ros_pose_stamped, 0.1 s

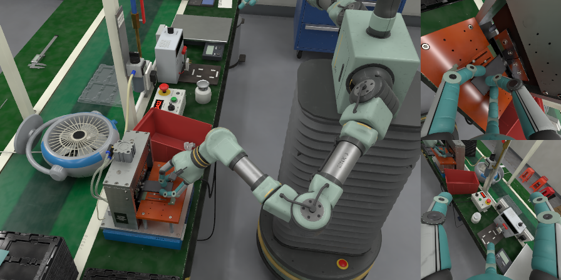R 446 -297 406, 67 57 -48, 60 -79 -9, 142, tips 0 -82 147, 71 41 147, -71 41 147. L 592 390 146, 68 7 -73, 73 -2 68, 19, tips 0 -3 140, 23 -6 145, -25 -7 145. Camera 363 1104 1061, 9 -70 -71, -99 -14 1
right_pose: {position: {x: 0.4462, y: -0.2966, z: 0.4064}, orientation: {x: -0.822, y: -0.254, z: -0.468, w: 0.199}}
right_gripper: {position: 0.1421}
right_thumb: {thumb_x: 0.0000, thumb_y: -0.0818, thumb_z: 0.1467}
right_index: {index_x: 0.0707, index_y: 0.0408, index_z: 0.1467}
right_middle: {middle_x: -0.0707, middle_y: 0.0408, middle_z: 0.1467}
left_pose: {position: {x: 0.5922, y: 0.3896, z: 0.1461}, orientation: {x: 0.656, y: 0.659, z: 0.285, w: 0.233}}
left_gripper: {position: 0.0194}
left_thumb: {thumb_x: 0.0000, thumb_y: -0.0032, thumb_z: 0.1405}
left_index: {index_x: 0.0232, index_y: -0.0061, index_z: 0.1454}
left_middle: {middle_x: -0.0250, middle_y: -0.0068, middle_z: 0.1451}

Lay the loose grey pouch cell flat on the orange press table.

right_pose: {position: {x: 0.4464, y: -0.2962, z: 0.4065}, orientation: {x: -0.822, y: -0.254, z: -0.468, w: 0.199}}
left_pose: {position: {x: 0.5922, y: 0.3902, z: 0.1488}, orientation: {x: 0.655, y: 0.660, z: 0.286, w: 0.233}}
left_gripper: {position: 0.0414}
left_thumb: {thumb_x: 0.0000, thumb_y: 0.0318, thumb_z: 0.1475}
left_index: {index_x: 0.0292, index_y: -0.0170, index_z: 0.1464}
left_middle: {middle_x: -0.0300, middle_y: -0.0168, middle_z: 0.1461}
